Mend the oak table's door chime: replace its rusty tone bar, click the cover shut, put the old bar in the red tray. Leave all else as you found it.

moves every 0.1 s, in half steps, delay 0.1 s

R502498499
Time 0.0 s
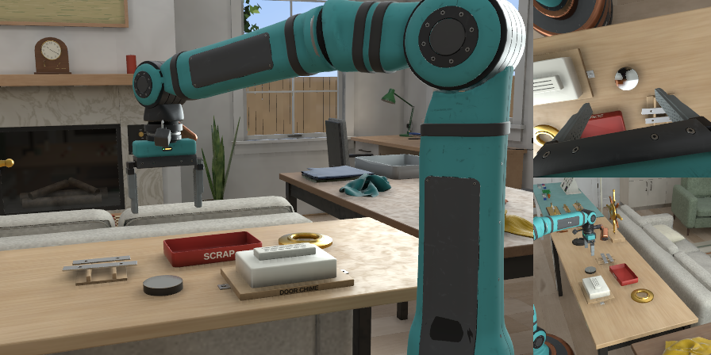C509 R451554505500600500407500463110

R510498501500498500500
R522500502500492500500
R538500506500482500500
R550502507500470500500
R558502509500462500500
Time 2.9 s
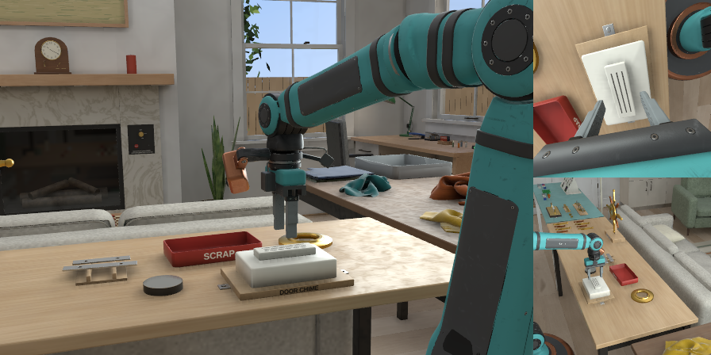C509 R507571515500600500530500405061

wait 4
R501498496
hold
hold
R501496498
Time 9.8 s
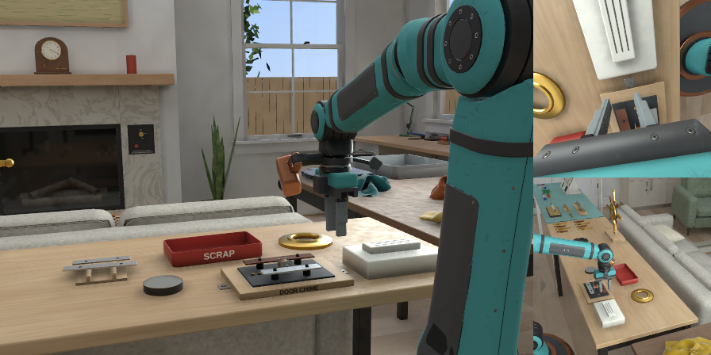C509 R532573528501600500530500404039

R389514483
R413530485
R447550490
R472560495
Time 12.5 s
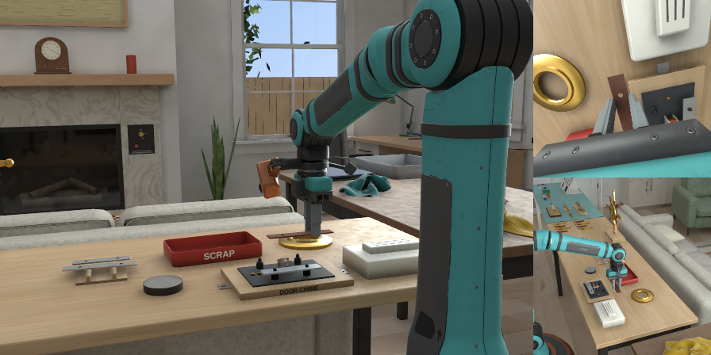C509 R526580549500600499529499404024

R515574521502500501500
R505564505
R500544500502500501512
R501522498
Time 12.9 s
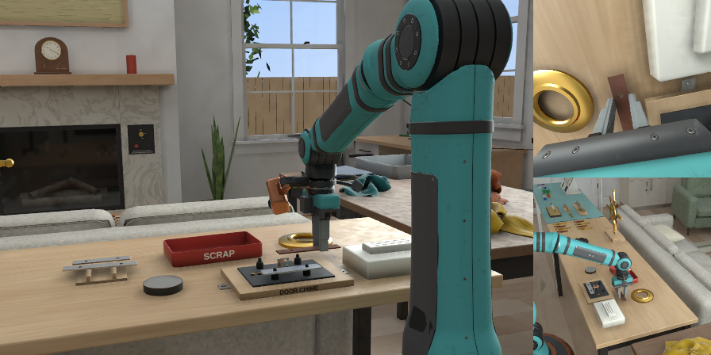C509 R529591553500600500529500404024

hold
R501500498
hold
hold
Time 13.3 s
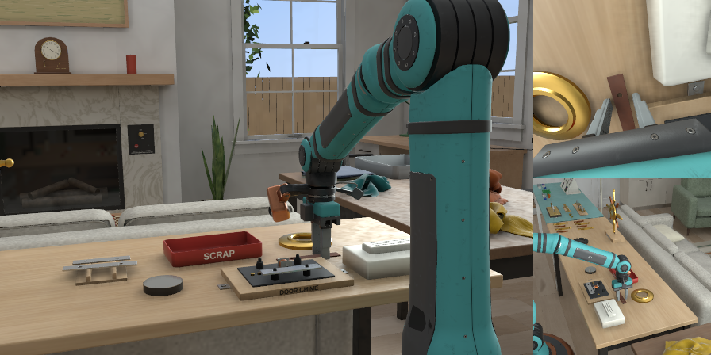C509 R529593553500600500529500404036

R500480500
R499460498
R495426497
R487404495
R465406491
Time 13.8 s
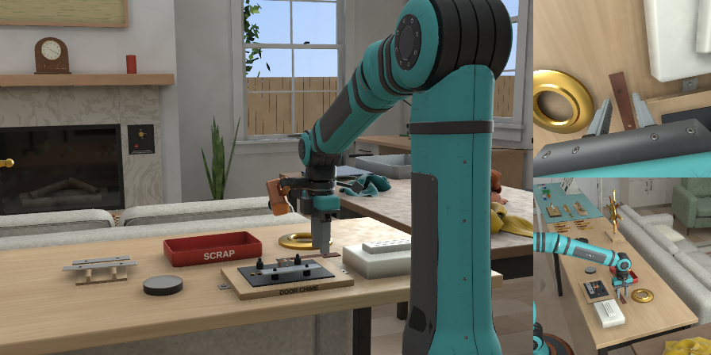C509 R529586553500600500529500404036

R438424484500502500500
R405456477
R381478473500504500505
R365492469
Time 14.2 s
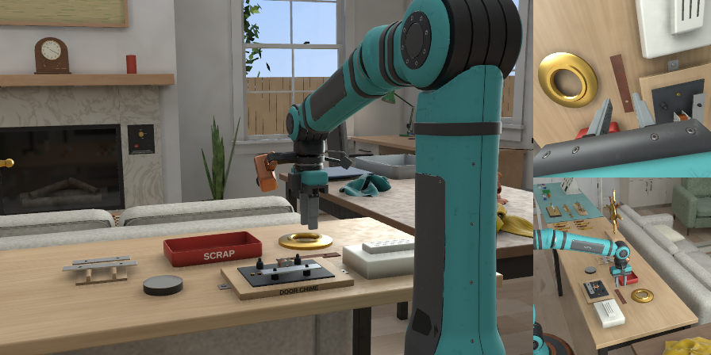C509 R518574551500600501529500404036

R362498468499504502500
R360498467
R360498467499504502500
R360498467
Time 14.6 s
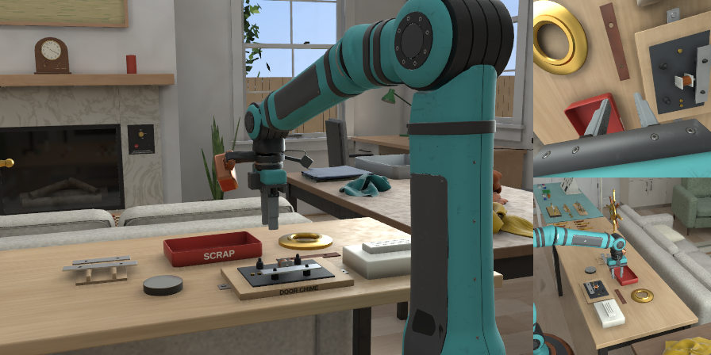C509 R494574546500600500527500404041

R362500468
R362498468499502502500
R362500468499504502500
R360498467
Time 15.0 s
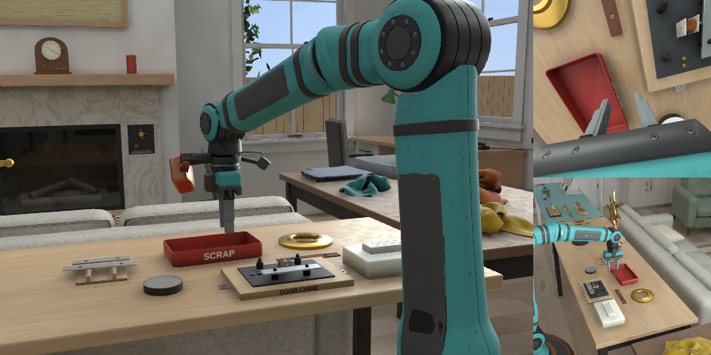C509 R471574541501600500525500403041

R360500467499504502500
R360498467
R362500468499504502500
R365498469
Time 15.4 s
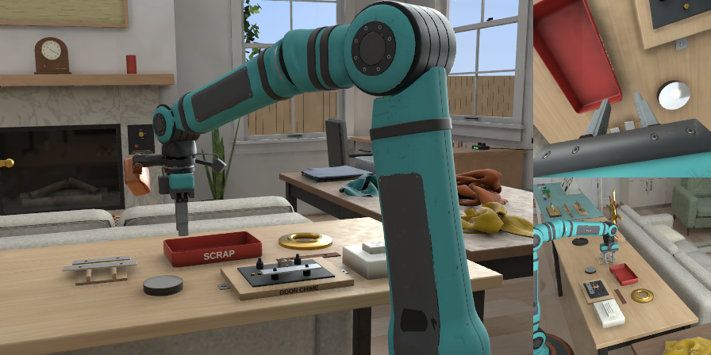C509 R447574535501600500523500403041

R371500470499504502500
R391510475
R416520480
R452530487
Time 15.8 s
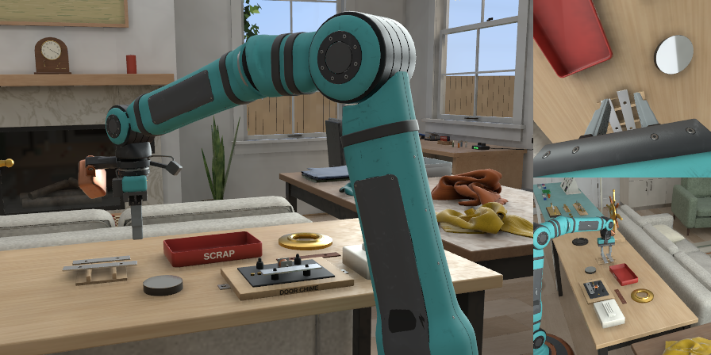C509 R428574531501600500522500402041

R477532494
R496524499
hold
R502500499
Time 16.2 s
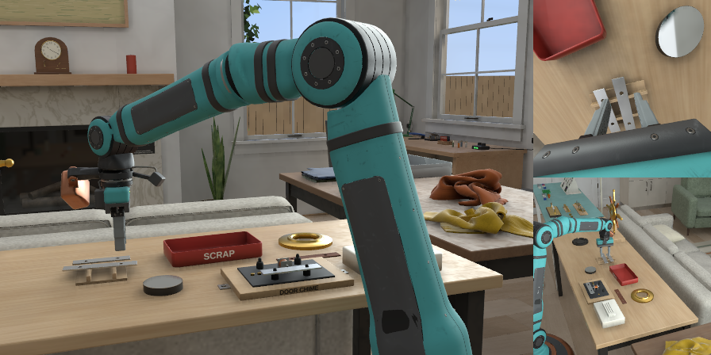C509 R421580530500600500521500402041

hold
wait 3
R504496501
hold
hold
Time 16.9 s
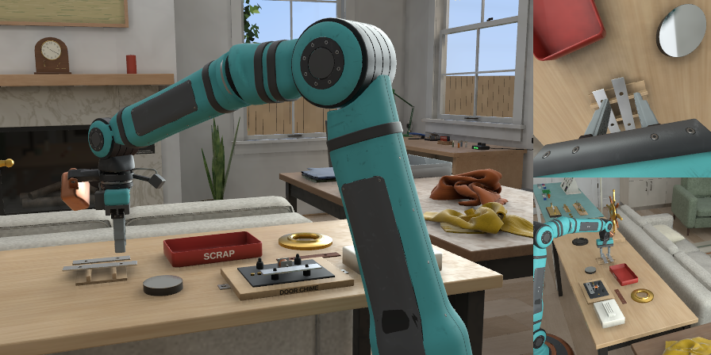C509 R421580530500600500521500402041

hold
R506508502
R508522502500500500492
R507538504
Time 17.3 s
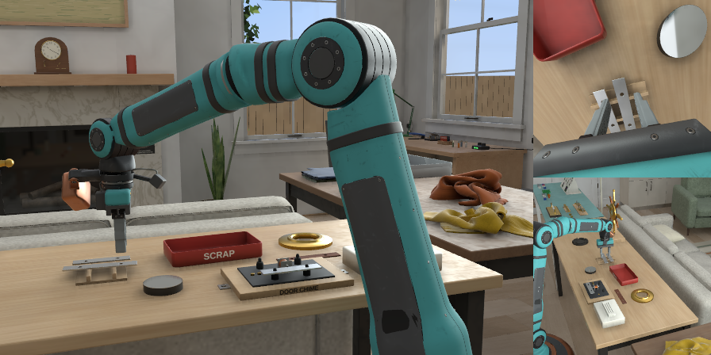C509 R422581530500600500521500402041

R506546502
R504540501
R502528499
R502514499
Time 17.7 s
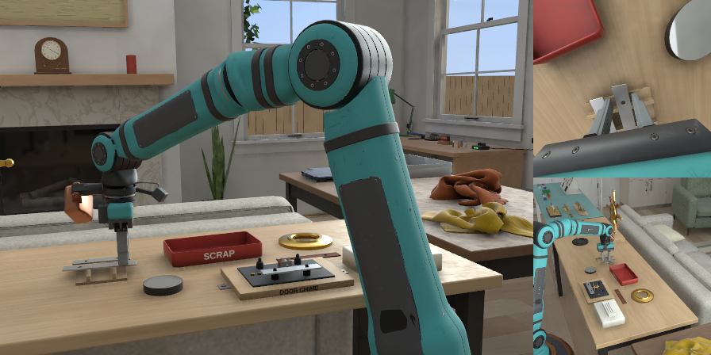C509 R422588531500600500521500402033

hold
hold
hold
R502498501502502501467
hold
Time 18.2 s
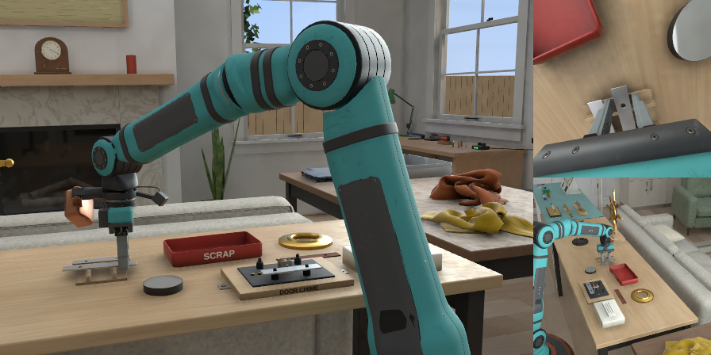C509 R422590531500600500521500402032

hold
R502498499500500500500
hold
hold
R502482499
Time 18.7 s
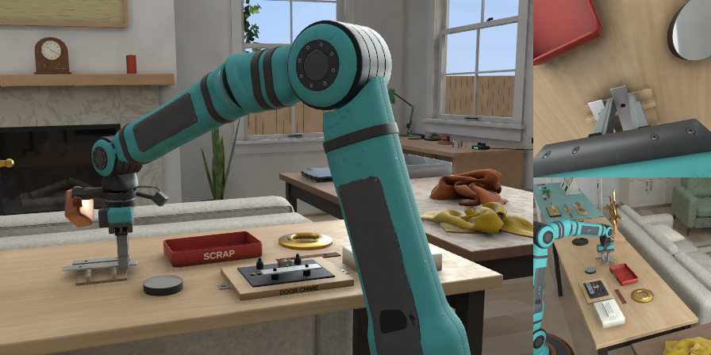C509 R422590531500600500521500402024

R504464499
R517436498500498500500
R533420498
R565424496
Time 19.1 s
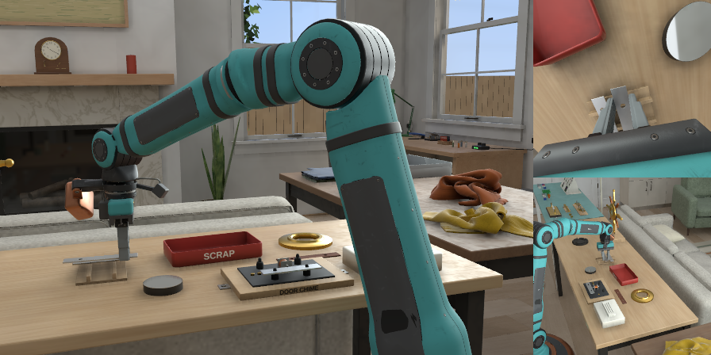C509 R423584531500600500521500402024

R592440495500498500500
R616466493500496500500
R630484495500496500500
R634494494500496500500
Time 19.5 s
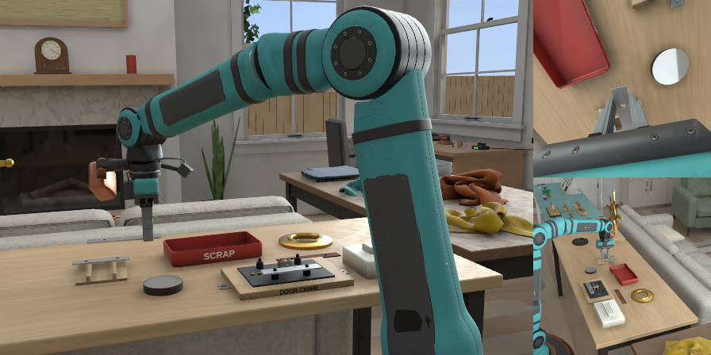C509 R441575530500600500523500403024

R638498495500496500500
R638496495
R638496495500496500500
R636496492
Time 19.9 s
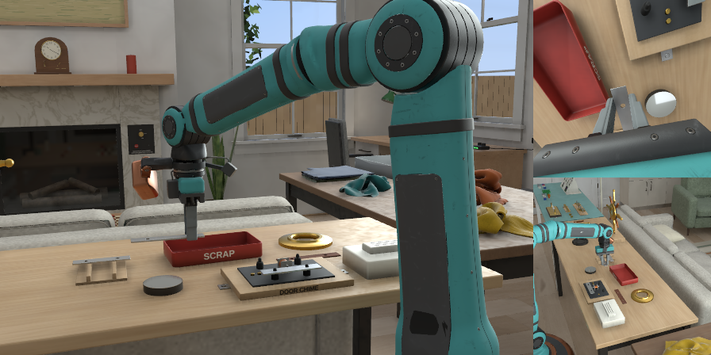C509 R461575529500600500525500403024

R636498492501496498500
R638498493
R638498495501496498500
R638496495
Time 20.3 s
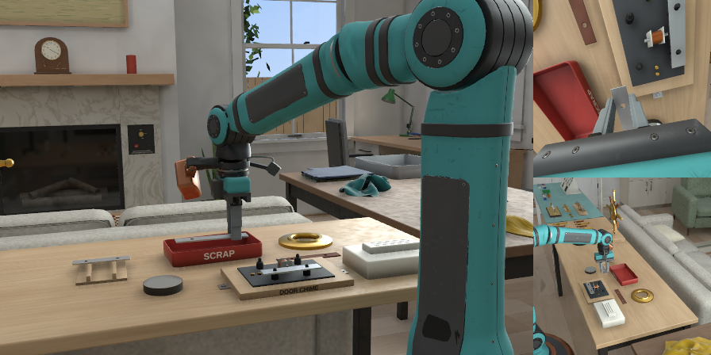C509 R487575528500600500527500404024

R636498494500496500500
R628498494
R613502494
R583514497501498498500
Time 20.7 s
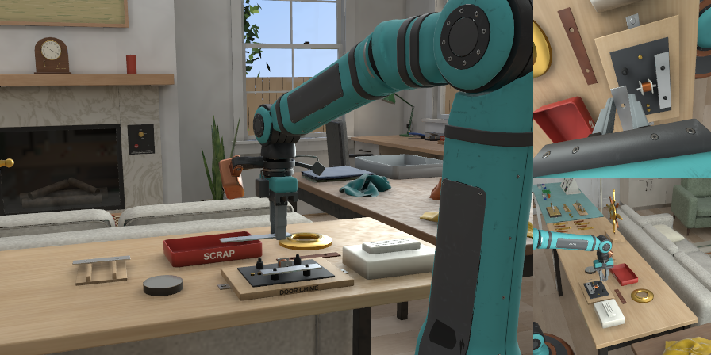C509 R507575527499600500529500404024

R554530498
R527538499
R511536499
R502522499
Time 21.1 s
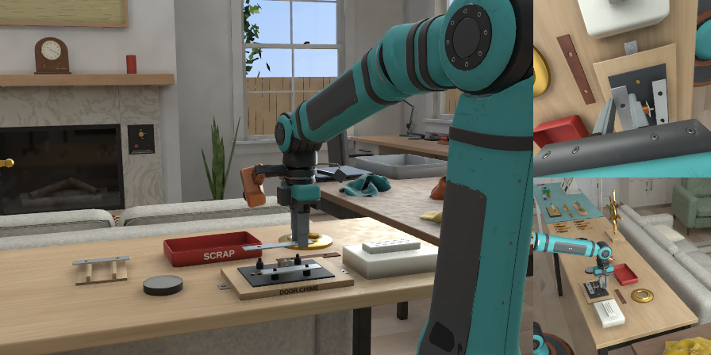C509 R516581527500600500529500404024

R501510498
hold
R501498498
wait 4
R499498498
hold
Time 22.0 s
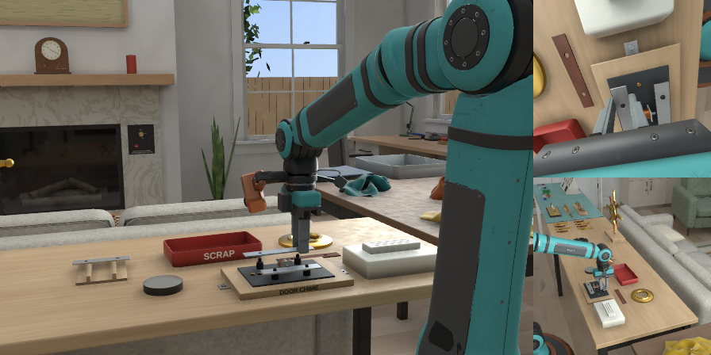C509 R516582527500600500529500404024

hold
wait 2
R500502500
R500506500
R500510500
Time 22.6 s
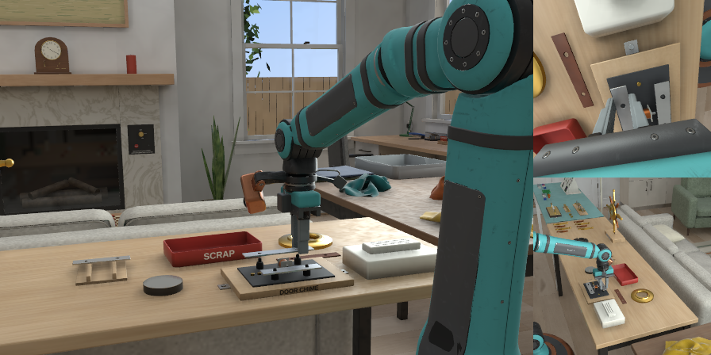C509 R516583527500600500529500404024

R500510500
R501510498
R502510499
R502510499
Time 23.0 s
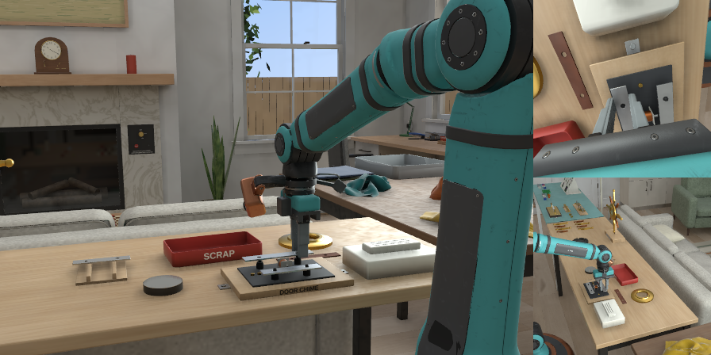C509 R515585527500600500529500404024

R501510498
hold
hold
hold
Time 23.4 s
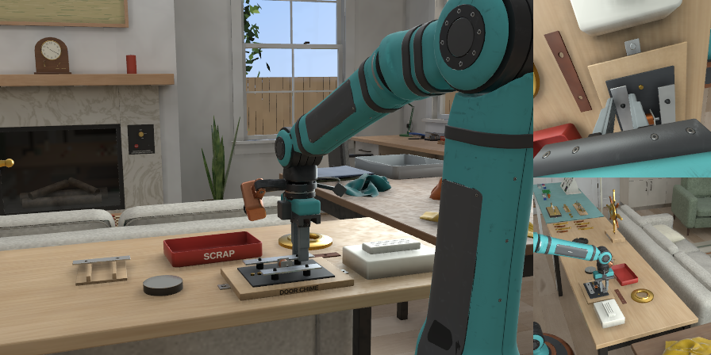C509 R516586527500600500529500404024

R501500498500502500512
hold
hold
hold
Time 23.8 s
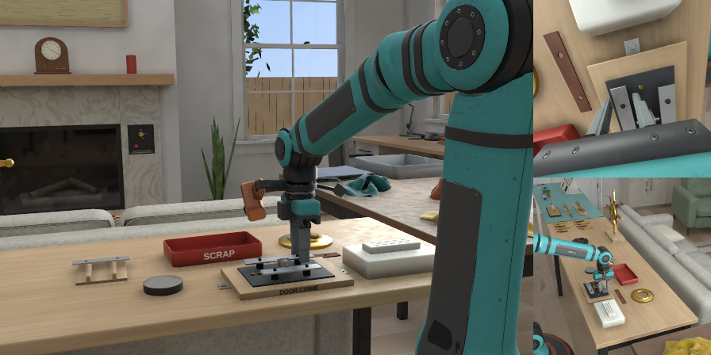C509 R516587527500600500529500404036

R500490500
R500474500
R504450499
R513426499
R533422500500500500526
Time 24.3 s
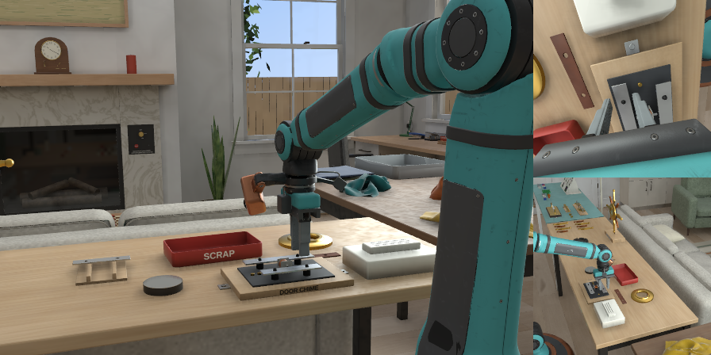C509 R516580527500600500529500404036

R561432506
R591456509
R614478513
R628492515
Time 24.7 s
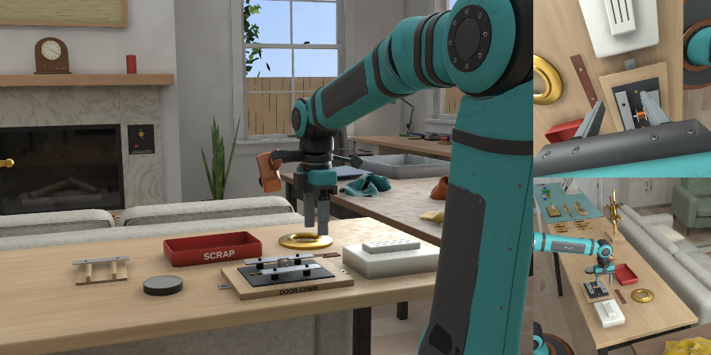C509 R526571528500600500529500404062

R635498515
R635498515
R633500514
R617502512
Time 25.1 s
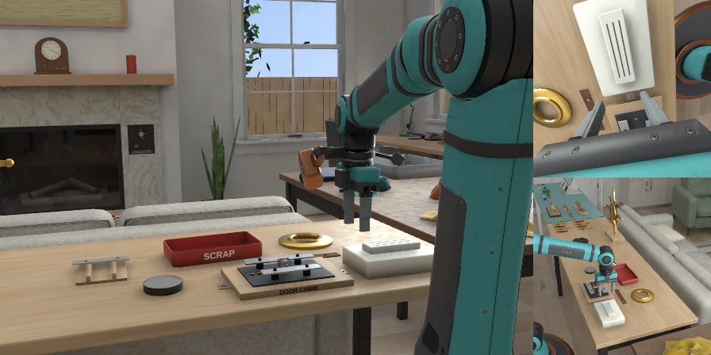C509 R551571531499600500529500404062

R594506510
R564514507
R536522503
R516522500
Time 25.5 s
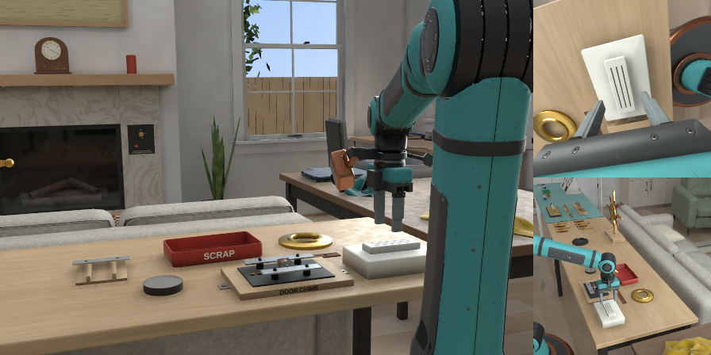C509 R564573533499600500529500404062

R504514499
hold
hold
hold
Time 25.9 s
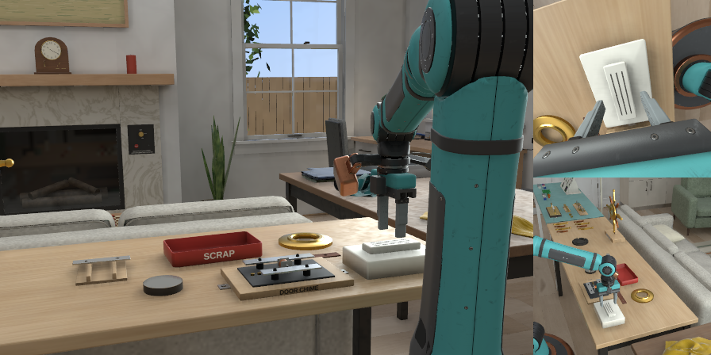C509 R565575533500600500529500404062

R501508498
R500520500500502500488
R500534500
R500540500
R501536498
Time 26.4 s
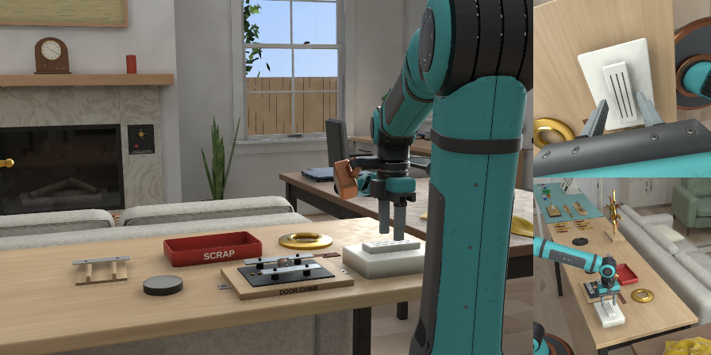C509 R565578533500600500528500404050

R501524498
R501512498
R501504498
hold
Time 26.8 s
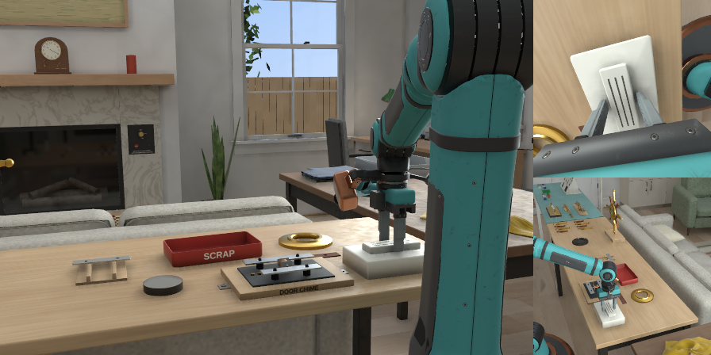C509 R565583533500600500528500404050

hold
hold
R499498498500500500460
R499498498500500500460
R501498498500500500460
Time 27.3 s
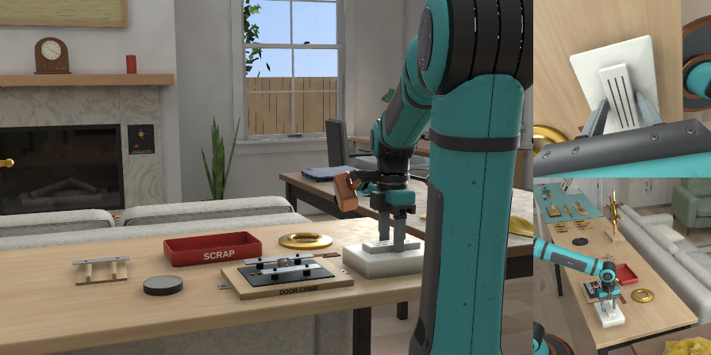C509 R565584533500600500528500404039

R501498498500500500490
R501498498500500500490
R501498498500500500490
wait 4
R499484498
R499466498
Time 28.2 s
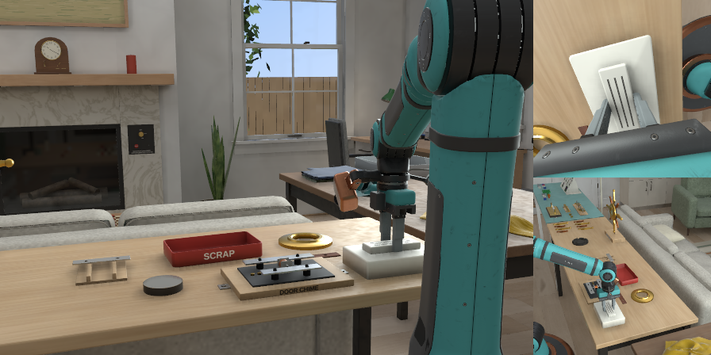C509 R565584533500600500528500404039

R491438496
R480420491
R453422483502498501500
R428438475
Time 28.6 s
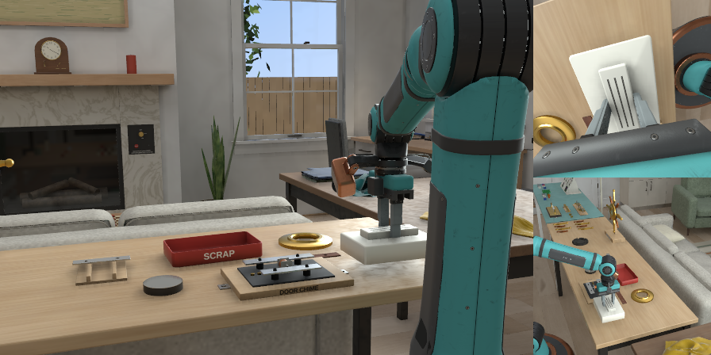C509 R562572532500600500528500404039

R403464466
R388482462
R379494458
R375498457
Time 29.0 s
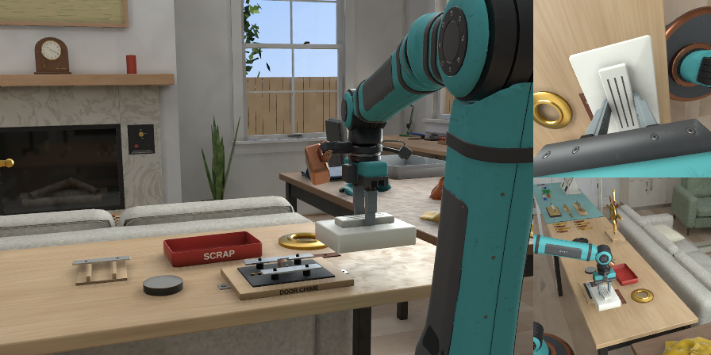C509 R547568528501600501528500404039

R373498456
R375498457
R376498459
R382500461
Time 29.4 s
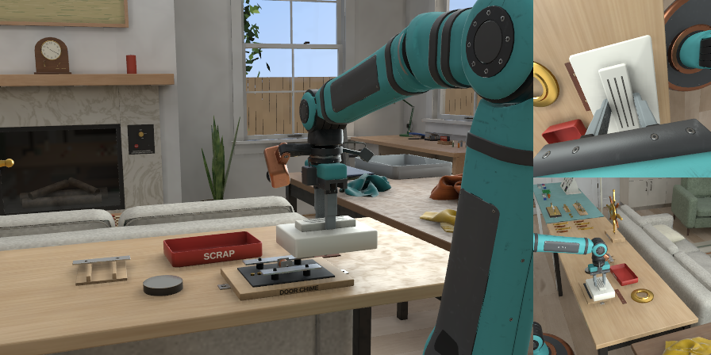C509 R523568520501600501529500404039

R399504465
R420508473499498502500
R451516483
R473522491
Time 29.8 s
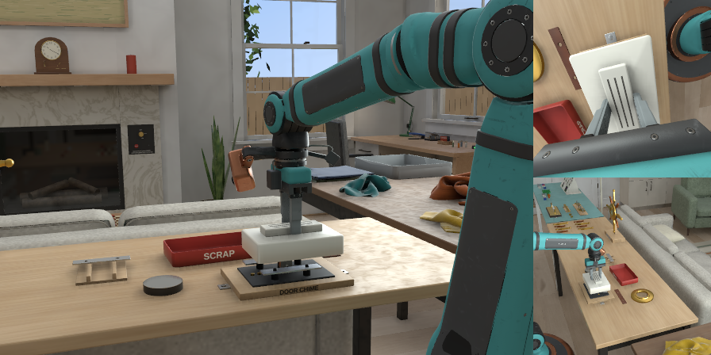C509 R508569515500600501529500404039

R491518496
hold
hold
hold
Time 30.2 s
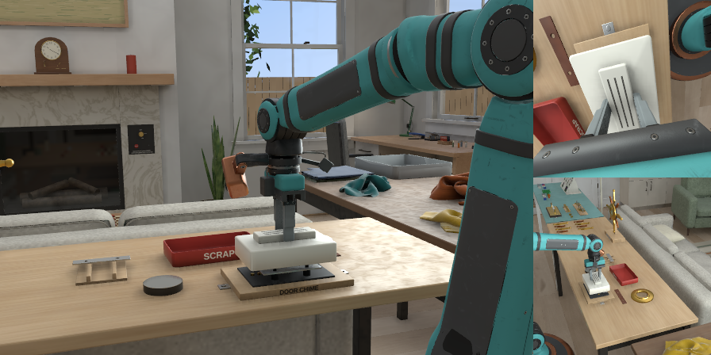C509 R507572515500600500529500404039

R501506498
R502516499
R502524499
R502528499
R501526498
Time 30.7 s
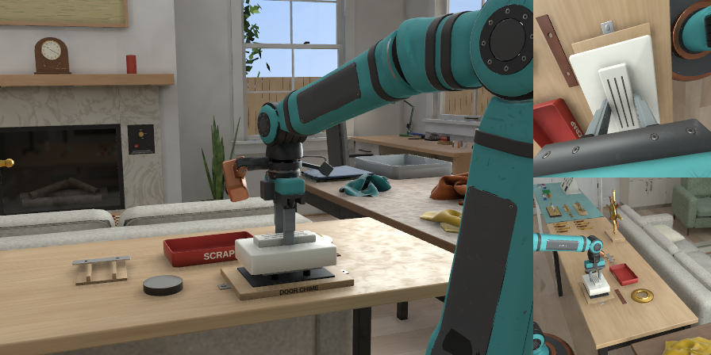C509 R507574515500600500529500404039

R501526498
R501522498
R501520498
R501518498
